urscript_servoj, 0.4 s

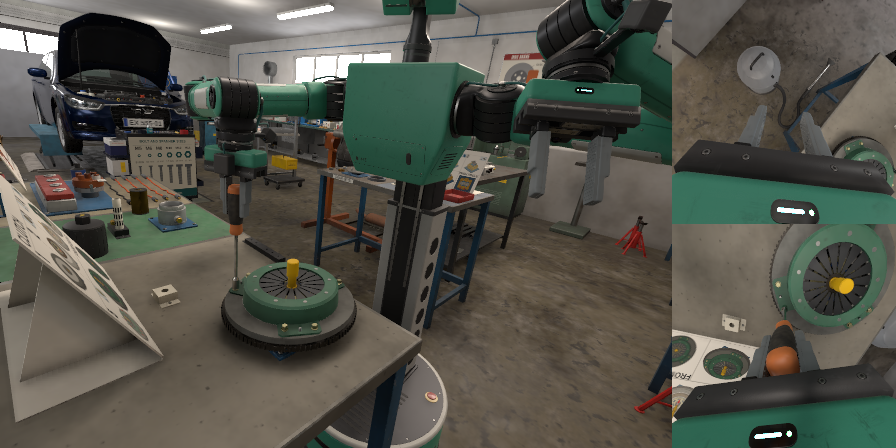R joints 84 26 -86 98 -95 93 -129, 578 -63 238, 0 -1 -100, -34 94 -1, 29. L joints 64 81 -45 126 71 -97 -116, 502 456 384, 43 21 -88, 42 -91 0, 45. Torso joints 731. Base. Camera 948 489 445, -74 -59 -33, -64 76 9
servoj([1.4666, 0.4545, -1.4963, 1.7057, -1.6637, 1.6147, -2.2443]) # right
rq_move(188) # right
servoj([1.1186, 1.4176, -0.7814, 2.1991, 1.2459, -1.6858, -2.0295]) # left
rq_move(150) # left
set_torso([0.731])
set_base([0.000, 0.000, 0.0000])

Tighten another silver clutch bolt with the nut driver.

servoj([1.4591, 0.4451, -1.4853, 1.7011, -1.6666, 1.6250, -1.3665]) # right
rq_move(254) # right
servoj([1.1196, 1.4173, -0.7807, 2.1990, 1.2467, -1.6873, -2.0297]) # left
set_base([0.000, 0.000, 0.0003])
